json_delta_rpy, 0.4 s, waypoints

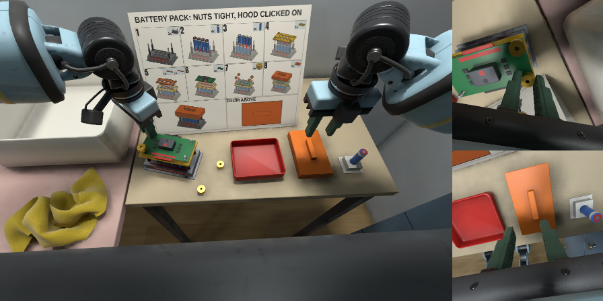R 461 -227 926, 1 0 -100, 1 -100 0, 36. L 505 168 894, 1 0 -100, 70 72 1, 18. Base. Head -3 58. Camera 183 -4 1296, 53 -3 -84, -5 -100 0

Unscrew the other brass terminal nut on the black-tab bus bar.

{"right": {"position": {"x": 0.0, "y": 0.1, "z": 0.0}}, "left": {"rotation": {"roll": -0.5, "pitch": 0.2, "yaw": 40.1}, "grip": 0.10}, "base": {"forward": -0.1, "left": 0.0, "turn_left": 0.0}, "head": {"pan": 0.0, "tilt": -0.1}}
